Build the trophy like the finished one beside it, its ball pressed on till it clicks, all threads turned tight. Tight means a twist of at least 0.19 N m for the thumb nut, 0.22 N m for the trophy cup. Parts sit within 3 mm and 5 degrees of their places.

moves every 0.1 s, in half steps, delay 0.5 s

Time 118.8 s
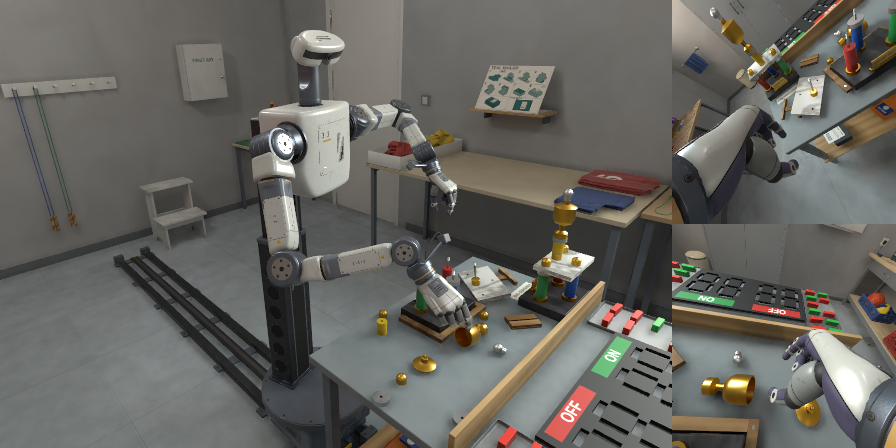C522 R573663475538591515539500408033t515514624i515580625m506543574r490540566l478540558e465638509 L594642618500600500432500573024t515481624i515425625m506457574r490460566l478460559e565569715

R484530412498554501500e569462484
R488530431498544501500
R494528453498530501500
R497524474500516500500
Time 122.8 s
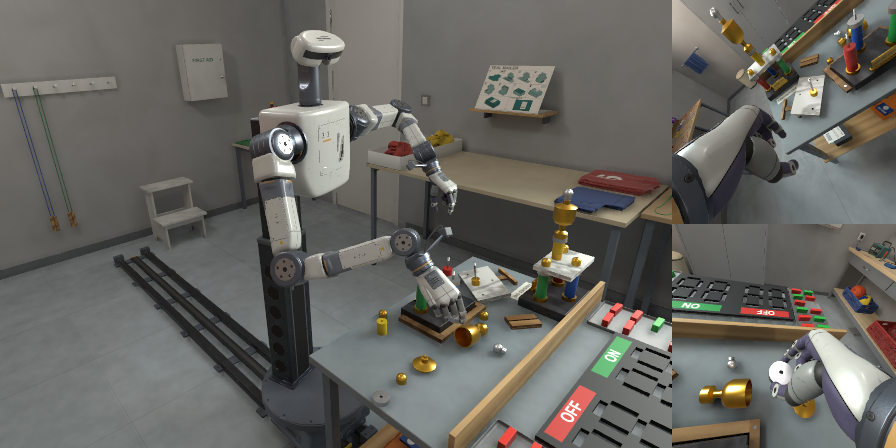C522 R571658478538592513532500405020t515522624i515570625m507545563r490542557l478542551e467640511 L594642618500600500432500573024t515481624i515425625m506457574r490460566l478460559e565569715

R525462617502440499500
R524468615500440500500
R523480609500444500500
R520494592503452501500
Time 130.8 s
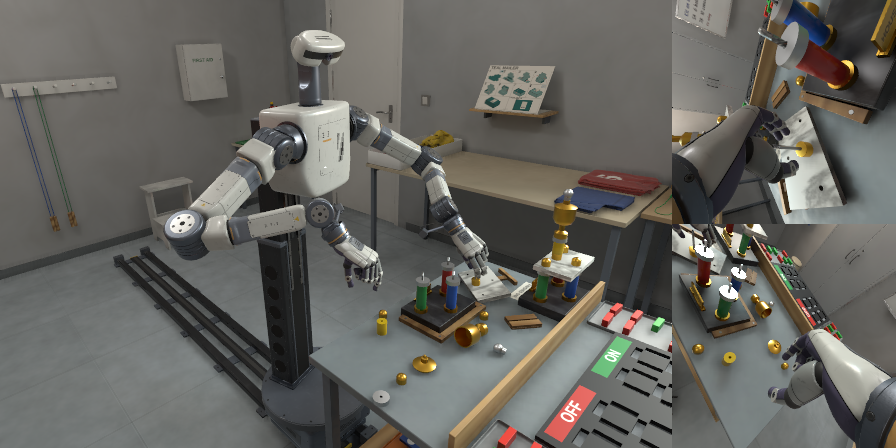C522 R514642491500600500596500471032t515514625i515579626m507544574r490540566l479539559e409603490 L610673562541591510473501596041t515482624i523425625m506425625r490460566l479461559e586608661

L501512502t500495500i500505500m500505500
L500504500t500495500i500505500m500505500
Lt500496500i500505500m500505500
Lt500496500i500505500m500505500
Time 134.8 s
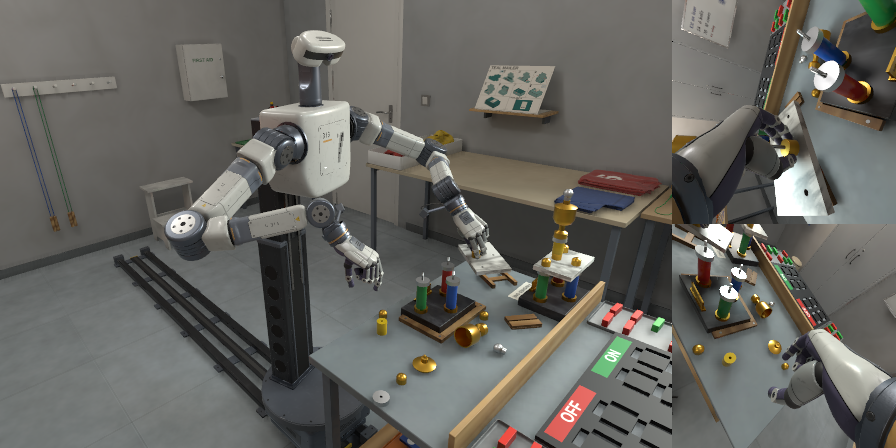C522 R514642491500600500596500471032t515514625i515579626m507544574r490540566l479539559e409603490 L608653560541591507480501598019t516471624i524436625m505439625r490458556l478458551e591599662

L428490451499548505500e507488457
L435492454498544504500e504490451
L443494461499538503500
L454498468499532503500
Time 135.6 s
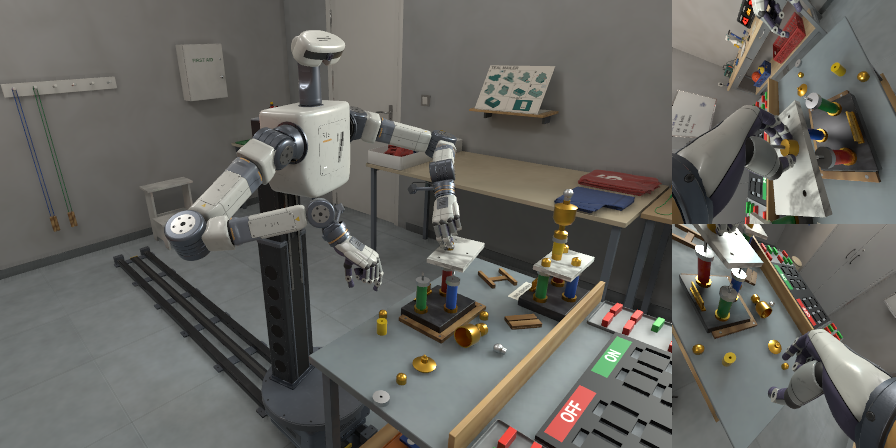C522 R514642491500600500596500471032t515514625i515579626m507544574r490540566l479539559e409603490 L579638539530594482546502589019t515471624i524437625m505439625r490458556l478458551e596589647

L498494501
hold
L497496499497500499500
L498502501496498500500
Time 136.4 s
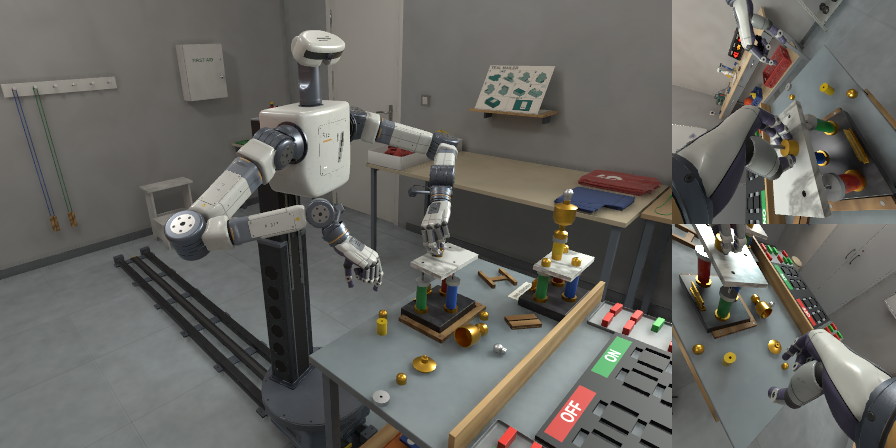C522 R514642491500600500596500471032t515514625i515579626m507544574r490540566l479539559e409603490 L571640533524594477561503579019t514471624i524437625m505439625r490457556l478458551e596589641

hold
hold
hold
L499500503499500498500
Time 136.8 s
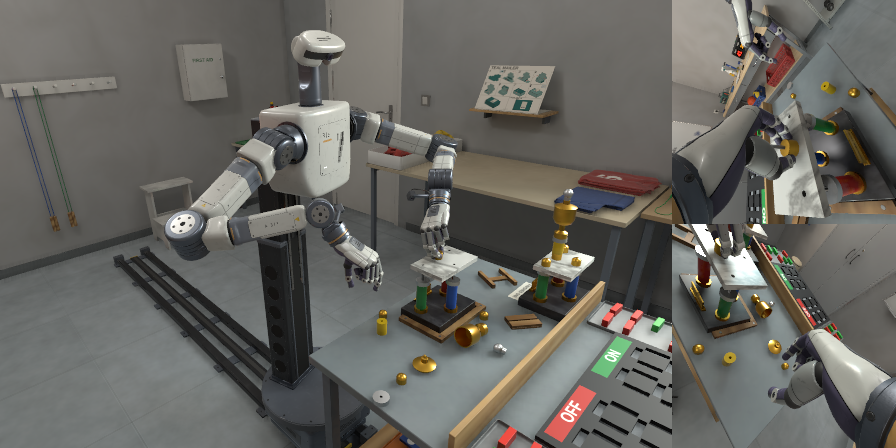C522 R514642491500600500596500471032t515514625i515579626m507544574r490540566l479539559e409603490 L571642533525593475560506580019t514471624i524437625m505439625r490457556l478458551e595592642

L501506502t502468487i497520492
L501510502499498498500
L500512500
L498514501499500498500
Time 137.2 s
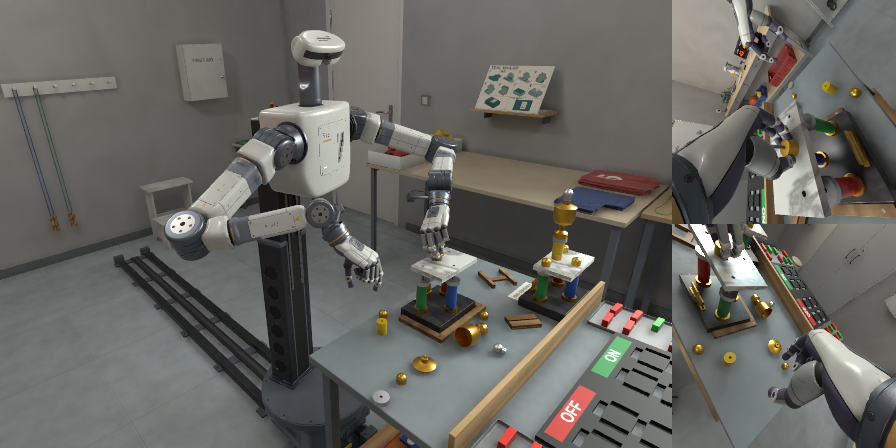C522 R514642491500600500596500471032t515514625i515579626m507544574r490540566l479539559e409603490 L571643533525593474559507581019t514471624i524437625m505439625r490457556l478458551e595593643

L497516502
L498516501
L499520503
hold
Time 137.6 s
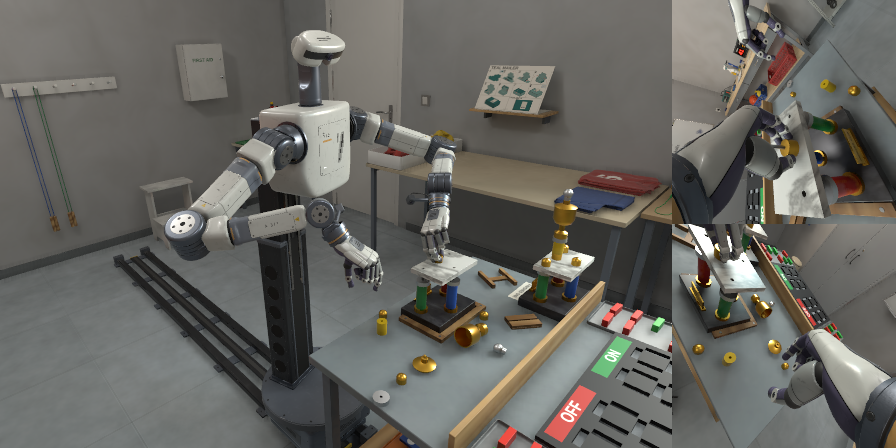C522 R514642491500600500596500471032t515514625i515579626m507544574r490540566l479539559e409603490 L571645533526593474558507581018t514471624i524437625m505439625r490457556l478458551e595594643

hold
hold
L500500500t502476492i497515495m501513494
Lt500491498i499505499m500505498
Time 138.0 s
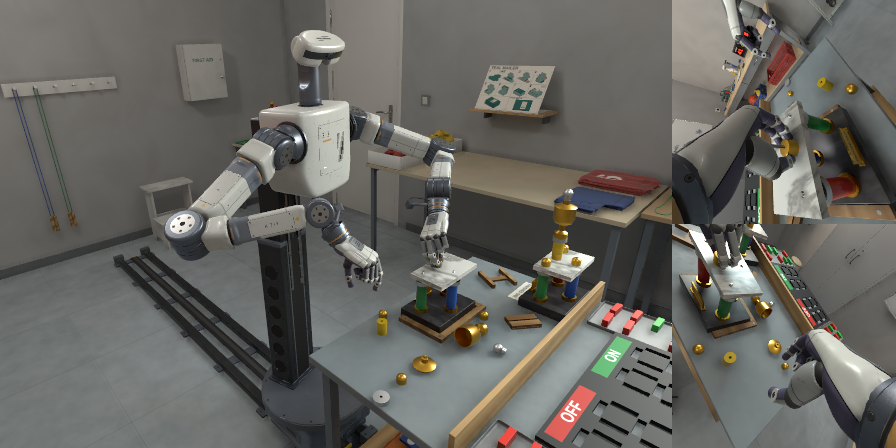C522 R514642491500600500596500471032t515514625i515579626m507544574r490540566l479539559e409603490 L571649533526593474558506581018t514471624i524437625m505438626r490457556l478458551e594596643

Lt500501500i500499500m500499500
L498498501502500499500t500503500i500497500m499497500
Lt500504500i500495500m499495500
L500496500t500510499i499489499m500487499r500500503l500501504
L503480501t500508500i499491500m501489500r500501503l500501503
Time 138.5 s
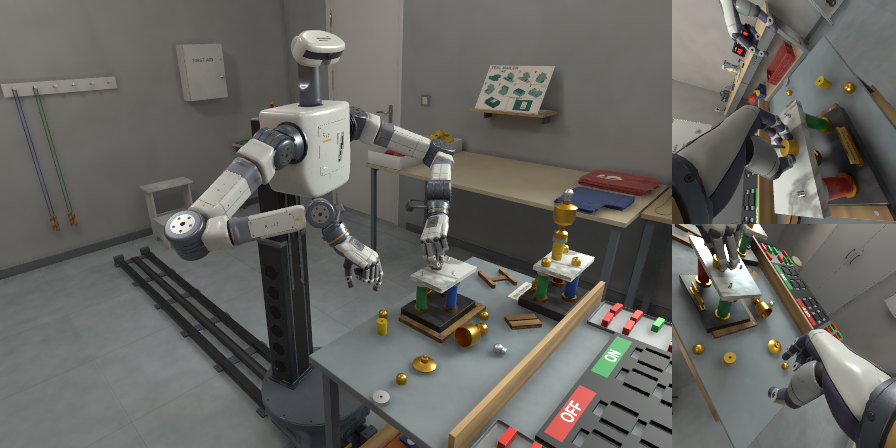C522 R514642491500600500596500471032t515514625i515579626m507544574r490540566l479539559e409603490 L571650533526593474558507581018t514471624i524437625m505438626r490457556l478458551e593597643

L512464498501500502500t500501501i499498500m501497500r500502507l501502506
L543458487505502504500t500497501r500501504l500501503
L576468475510502506500r500500504l500500503
L596488466513502506500r500500502l500500502
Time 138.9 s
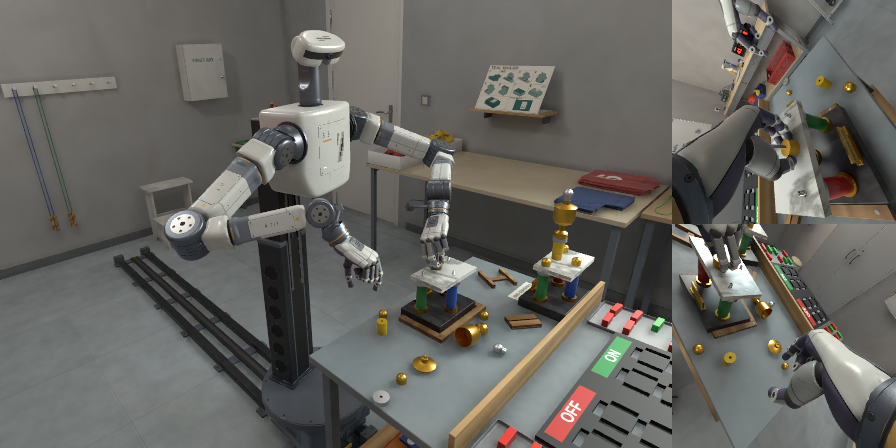C522 R514642491500600500596500471032t515514625i515579626m507544574r490540566l479539559e409603490 L571650533526593474558506581024t515474624i525434626m505436626r490457556l478458551e594596643

L603514462513502506500m501500500r500500502
L597544465511502507500r500500502
L583570471508502507500r500500502l501500501e479524438
L561592481506502503500
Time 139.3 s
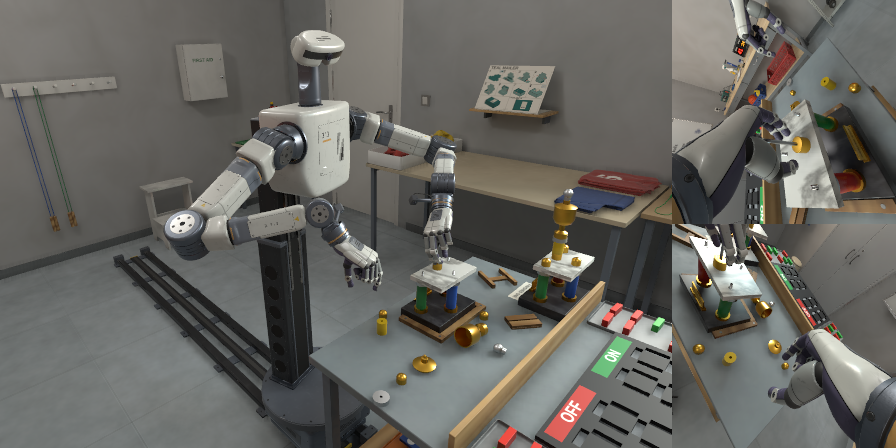C522 R514642491500600500596500471032t515514625i515579626m507544574r490540566l479539559e409603490 L573645533525593475559506581039t515481624i524426626m506427626r490459561l478460555e595592642

L543604487504502500500r500501501
L524604493l500501501
L512592498502500499500
L507570500
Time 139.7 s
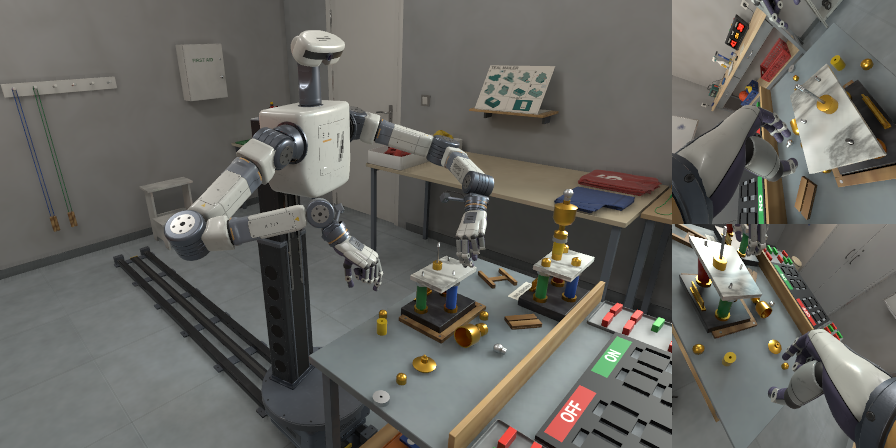C522 R514642491500600500596500471032t515514625i515579626m507544574r490540566l479539559e409603490 L596646525519597484560502580034t515478625i523429626m506429626r490459564l478460558e594591631

L503548501
L502524499
hold
hold
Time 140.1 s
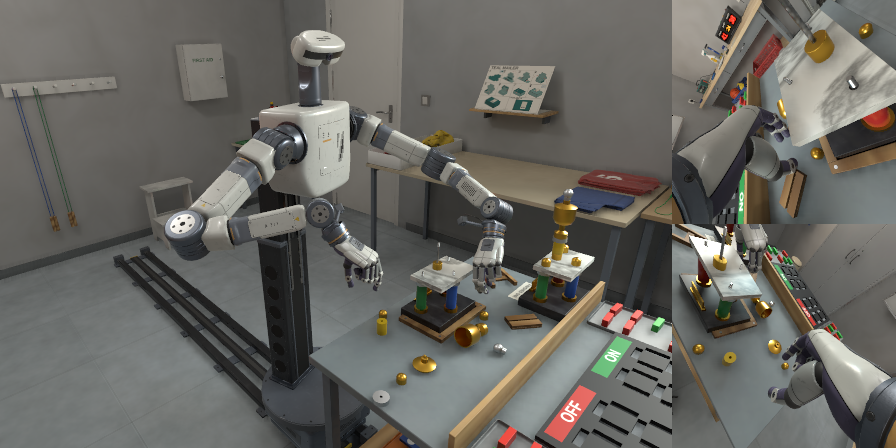C522 R514642491500600500596500471032t515514625i515579626m507544574r490540566l479539559e409603490 L605667522516598487561500579034t515478625i523429626m507429626r490460566l479461559e587600619

hold
hold
hold
L501500502
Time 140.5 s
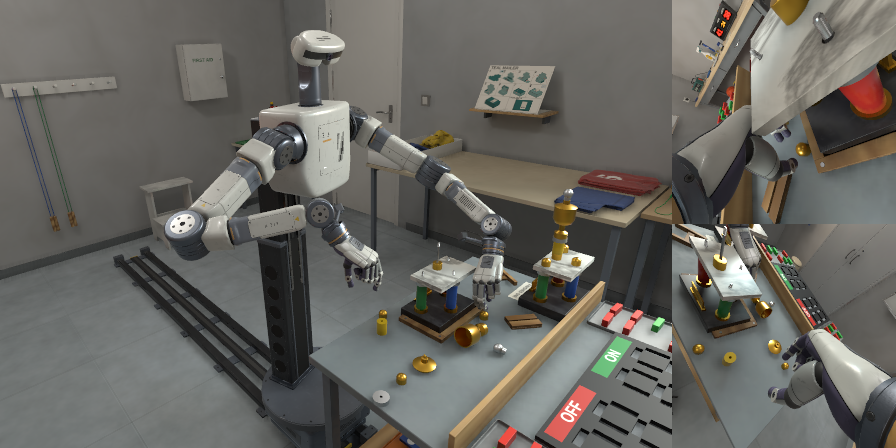C522 R514642491500600500596500471032t515514625i515579626m507544574r490540566l479539559e409603490 L606678522516598487561500579034t515478625i524429626m507429626r490460566l478461560e583605615

L503500501
hold
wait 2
L497520499
L497540499500498500500
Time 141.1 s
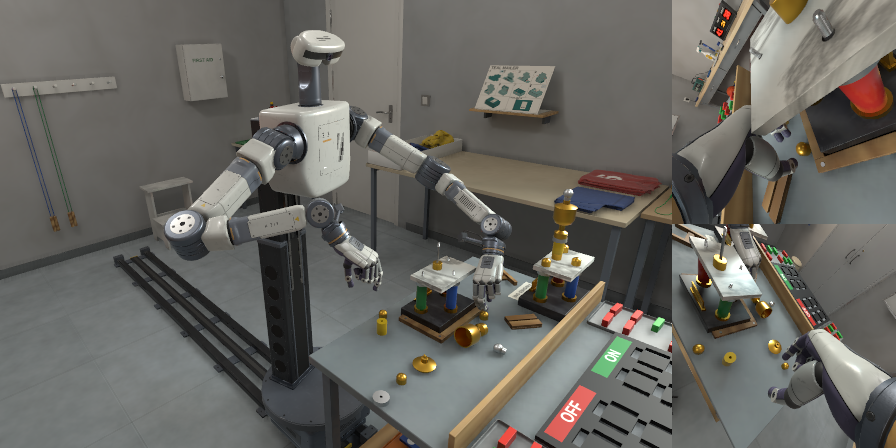C522 R514642491500600500596500471032t515514625i515579626m507544574r490540566l479539559e409603490 L606678522517598487561500579034t515478625i523429626m507429626r490460566l478461560e583605615

L495548499
L496540498t500494500i500505500m500506500
L497526499
L500514500t500494500i500506500m500506500
Lt500494500i500506500m500506500
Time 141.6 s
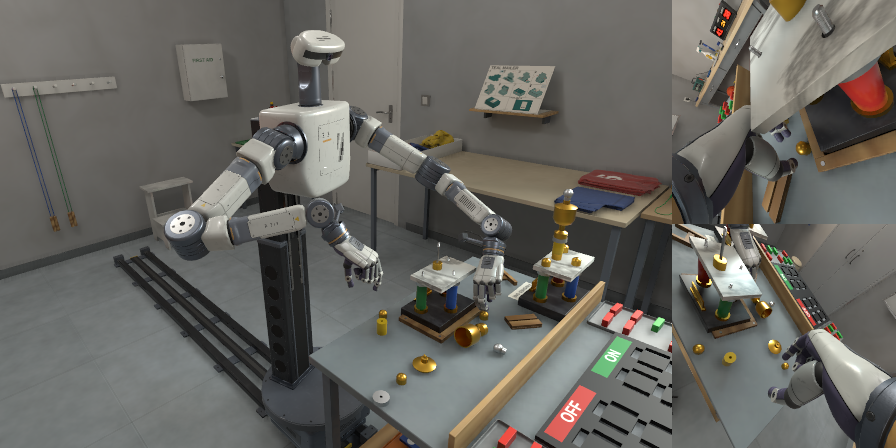C522 R514642491500600500596500471032t515514625i515579626m507544574r490540566l479539559e409603490 L607679522517598487561500579034t515478625i523429626m507429626r490460566l478461560e582606614

Lt500495500i500506500m500506500
Lt500500499i500503500m500503500
Lt501494498i500502499m499503498
Lt502487496i499504498m499504497r500500497l501499498
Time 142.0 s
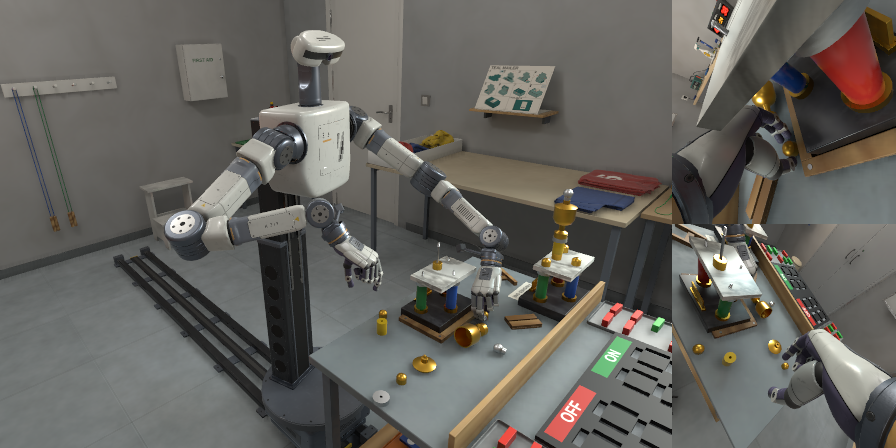C522 R514642491500600500596500471032t515514625i515579626m507544574r490540566l479539559e409603490 L606688522517598488560500580026t515474625i524432626m507433626r490460566l478461560e578609610

Lt502483495i499506498m499506497
Li499507498r500500497l501499497
Lt501486496i499508498r500500497l501500497
L500488500
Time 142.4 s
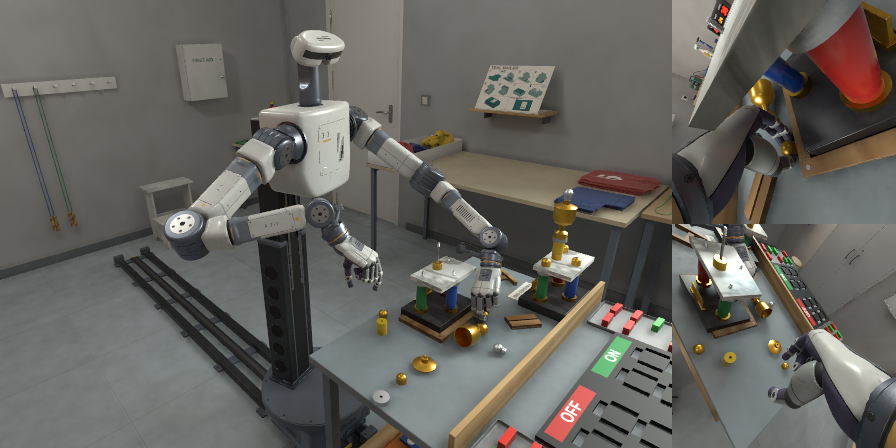C522 R514642491500600500596500471032t515514625i515579626m507544574r490540566l479539559e409603490 L606688522517598487560500580020t515472625i524436626m507437626r490460566l478461560e577609609

L500466500t500492498i499506498m501504498r500500497l500500498e523482519
L500438500498498501500r500500497l500500498e538470534
L497412499498494501500t501491498l500500498
L493394500501488502500r500499497l500499498
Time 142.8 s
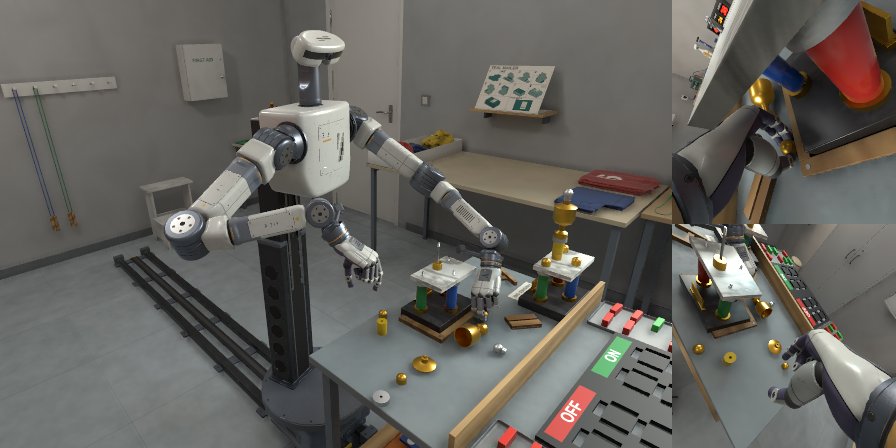C522 R514642491500600500596500471032t515514625i515579626m507544574r490540566l479539559e409603490 L606688522517598487560500580017t515469624i524436625m506438625r490460563l479460557e577610609

L488384500501480502500
L484390500500468500500e545434546
L477400500500454500500t502489497r500499499l500499498e539430540
L469416499501446502500t502486496i498507498m499505498e526444529
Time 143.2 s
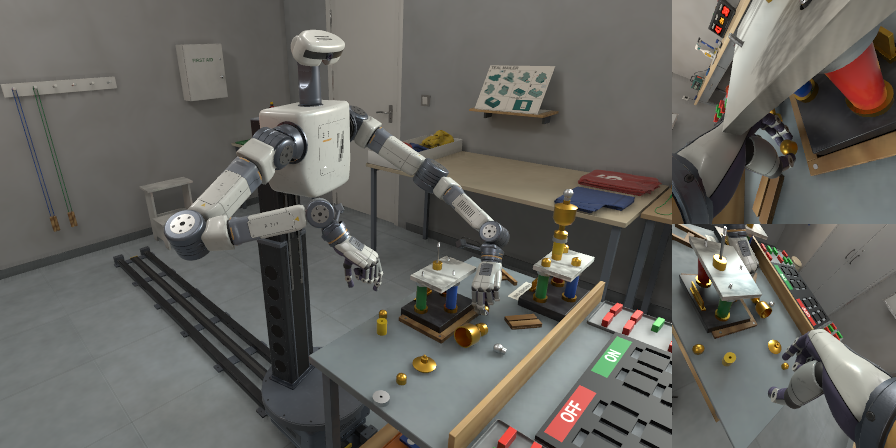C522 R514642491500600500596500471032t515514625i515579626m507544574r490540566l479539559e409603490 L606681522517598487560500580018t515470624i524436625m506438625r490460560l479460555e581606614

L465440499501442502500m499506498r500499499e512466514
L467458498501438502500r499499499
L467474498501434502500i499508498r499498499
L466484497498432501500
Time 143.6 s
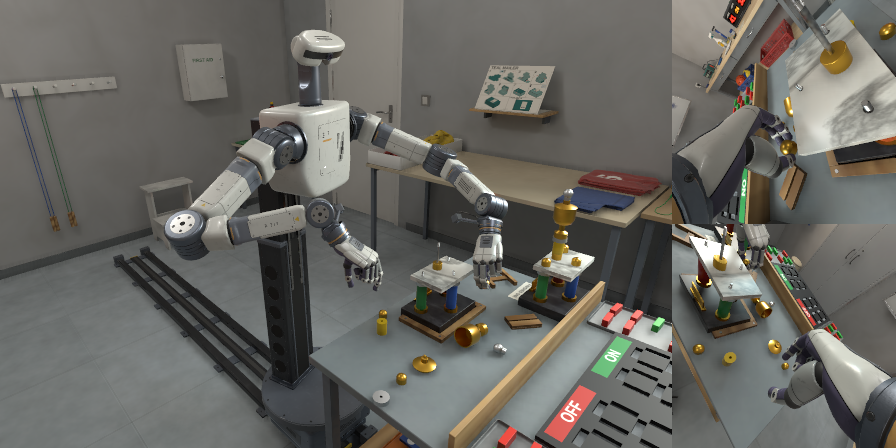C522 R514642491500600500596500471032t515514625i515579626m507544574r490540566l479539559e409603490 L604658522519598490547500588018t514470624i524436625m507438625r490459557l478459553e591595624

L466492497498430501500
L467496498500428500500
L464500498500428500500e476514442
L464500498500430500500e472510435
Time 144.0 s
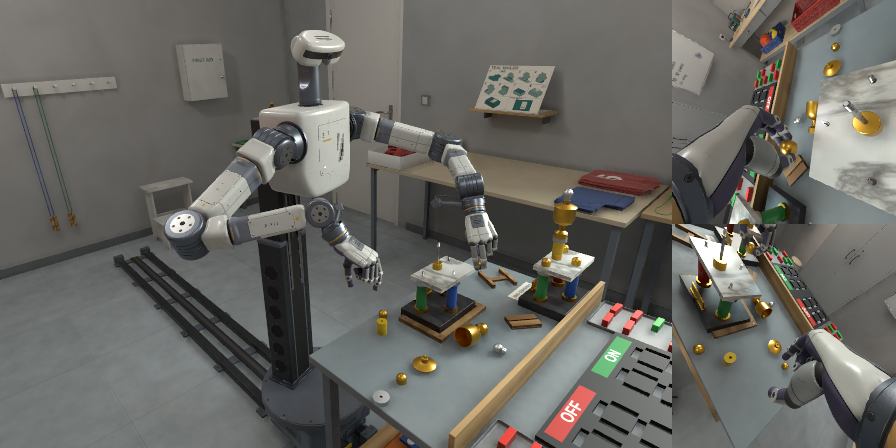C522 R514642491500600500596500471032t515514625i515579626m507544574r490540566l479539559e409603490 L597644522521598499508499600017t515470624i523436625m506438625r490458556l478459551e595586628

L467504498502434499500
L470506501503440501500
L477512500501454502500
L487512501500470500500t501489497i499507498m500504499
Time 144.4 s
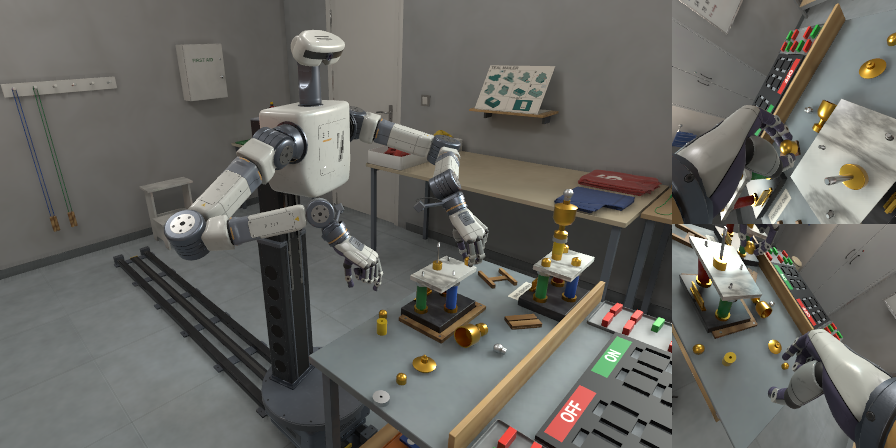C522 R514642491500600500596500471032t515514625i515579626m507544574r490540566l479539559e409603490 L591642522519598507464500593017t515470624i524436625m506438625r490457556l478459551e592589621

L494510501502484499500t501491498i499506498m501503499
hold
hold
hold
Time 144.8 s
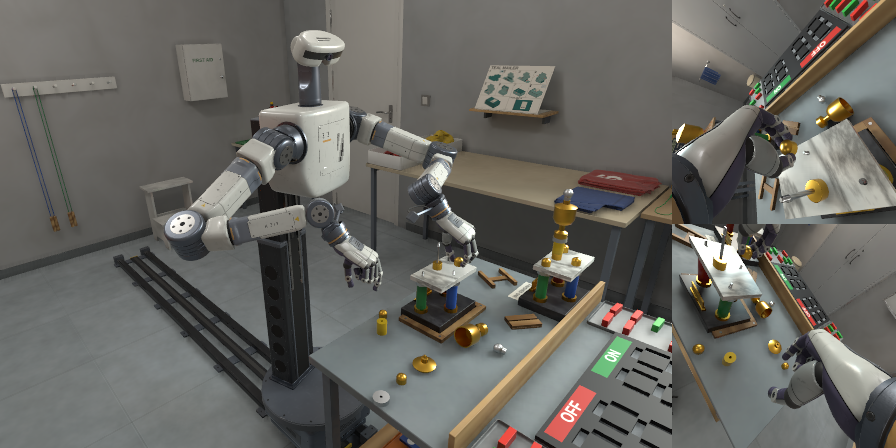C522 R514642491500600500596500471032t515514625i515579626m507544574r490540566l479539559e409603490 L583643522513598516421500561017t515470624i524436625m506438625r490457556l478459551e586592609

L498512501497500499500
L499524503496500498500
L499528503
L500524500500508500500
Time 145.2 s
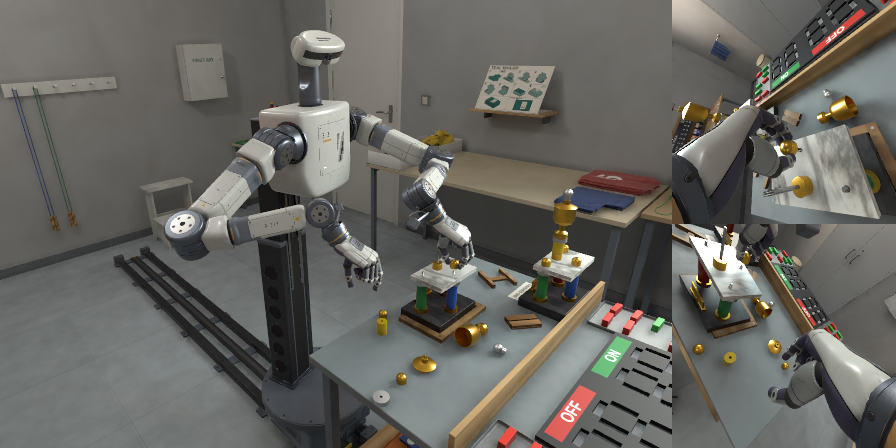C522 R514642491500600500596500471032t515514625i515579626m507544574r490540566l479539559e409603490 L581644522510598518413500549018t515470624i524436625m507438625r490457556l478459551e583594605

L498516501500538500500e521494532
L499506503498566501500t501493498i499504499m500503499e536484555
L499502503498552501500t501497500i500501500m500501500
L499502503500522500500t500501500i500499500m500499500
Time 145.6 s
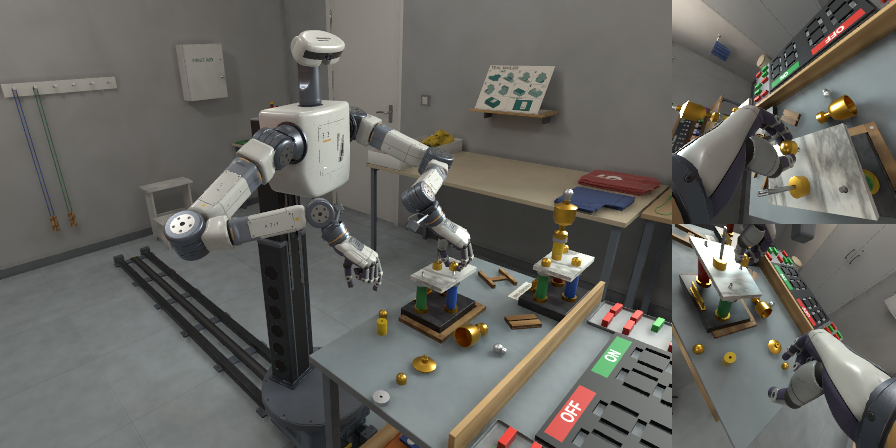C522 R514642491500600500596500471032t515514625i515579626m507544574r490540566l479539559e409603490 L581647522511598517413502549018t515470624i524437625m507438625r490457556l478459551e583596605

Lt499504500i500497500m500497500
L499502498t499505500i500495500m500495500
Lt500506500i500494500m500492500r500502504l500501504
Lt500504500i500496500r500501503l500501503
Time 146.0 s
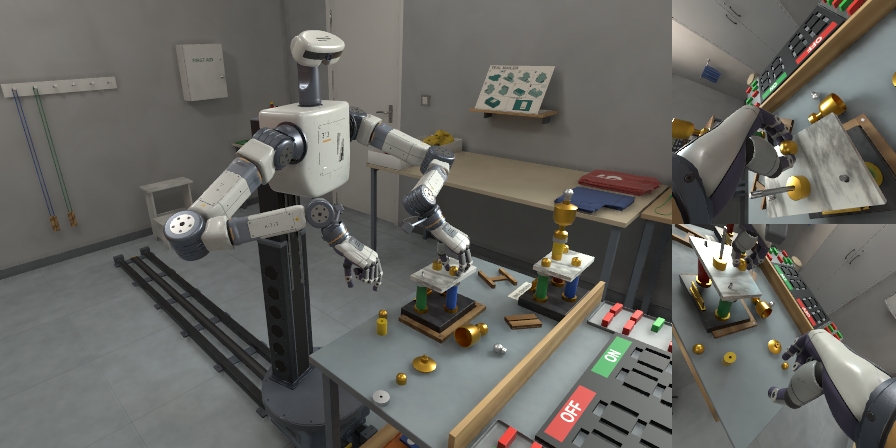C522 R514642491500600500596500471032t515514625i515579626m507544574r490540566l479539559e409603490 L581650522515598513428502570018t514470624i524437625m507438625r490457556l478459551e586595611

Lt501502500i500499500m500497500r500502507l501502506
Lr500500504l501500503
L502498499499492503500r500500504l500500503
L505496497498458517500r500500502l500500502
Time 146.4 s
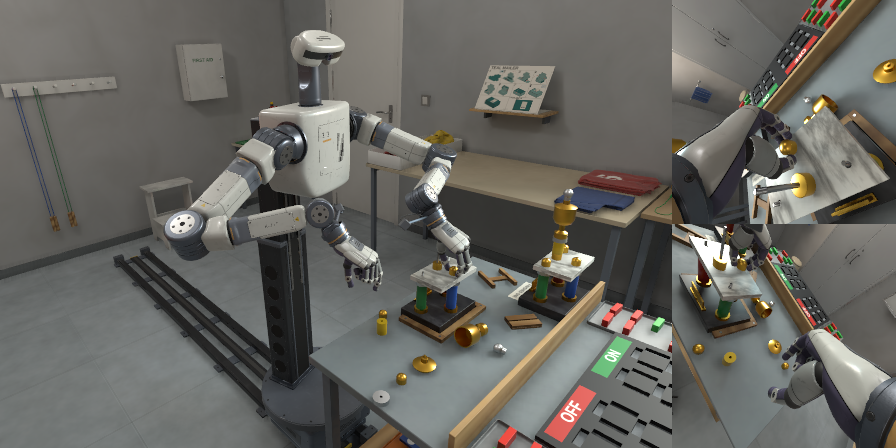C522 R514642491500600500596500471032t515514625i515579626m507544574r490540566l479539559e409603490 L581650523516598512435502576025t515473624i524433625m507435625r490457556l478459551e587595614

L508494498498424533500r500500502e475514461
L509496500493406541500e473520465
L508498502489402536500r500500501l501500501e474526475
L505500504491402521500r500501501l501500501
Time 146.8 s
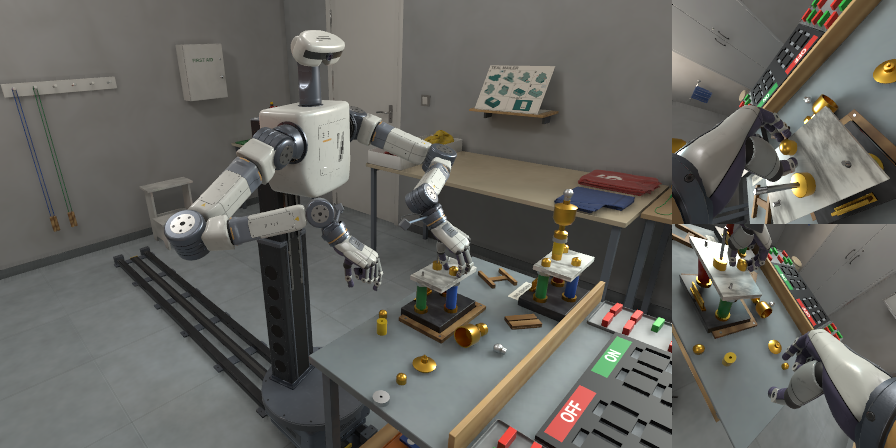C522 R514642491500600500596500471032t515514625i515579626m507544574r490540566l479539559e409603490 L581650523516598512435502576033t515477624i524430625m507429625r490459562l478460556e587595614

L502500503497404506500
L499500503500404500500r500501501e472492451
L497502502502404499500t500495500i499505500m500505500e487458452
L499500503502404499500e491442452
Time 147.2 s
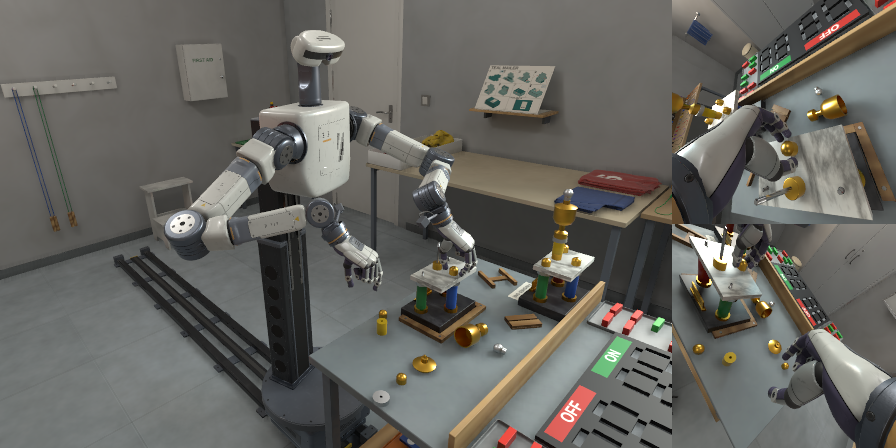C522 R514642491500600500596500471032t515514625i515579626m507544574r490540566l479539559e409603490 L581649522491599510409487539033t515477624i524430625m507429625r490459564l478460558e583598609

L499502503500408500500t500495500i500505500m500505500e490446458
L501502502500442500500t500495500i500505500m500506500e494462473
L500500500500486500500i500505500e504472491
L502500499500542500500t500497499i500501499m500501499
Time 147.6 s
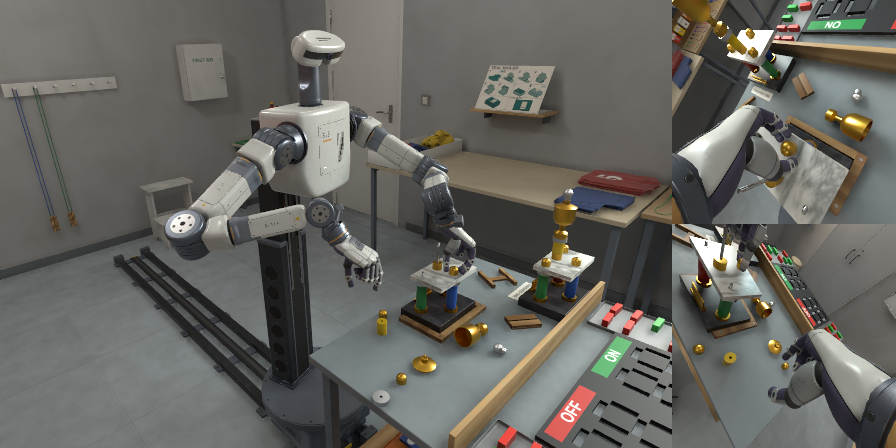C522 R514642491500600500596500471032t515514625i515579626m507544574r490540566l479539559e409603490 L581649523479598493407478470032t515477624i524430625m507429625r490460565l479461559e577601601

L503500498500586500500t501492498i499503499m499503498r500500499l500500499e534474531
L502500496500606500500t501487496i499505498m499506497r500500497l500500497
L502500496500610500500t501486495i499506498
L502500496500610500500t500485496i499506499m500507498r500500497l501499497
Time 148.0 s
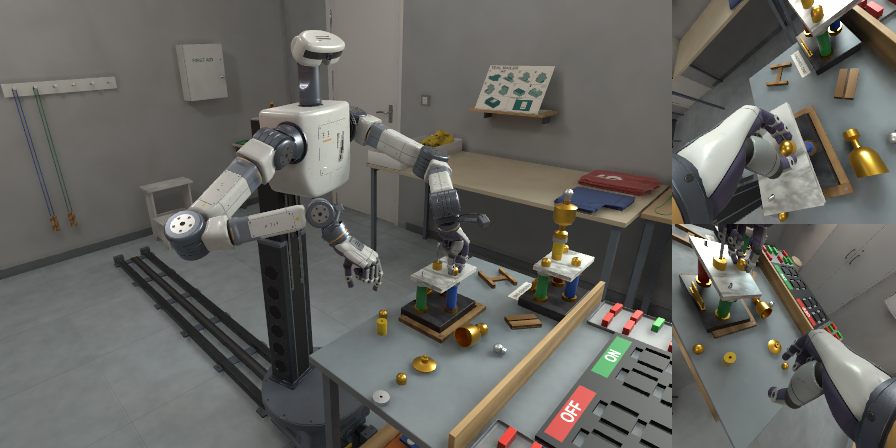C522 R514642491500600500596500471032t515514625i515579626m507544574r490540566l479539559e409603490 L581650523486598484438479425023t515473625i524435625m507434626r490460566l479461559e576590593

L502498496497610499500i499506499r500500497l501499498
L501498497498610501500l501499498
L500500496500608500500t499485496r500500497l500500498e528484549
L500500496500608500500
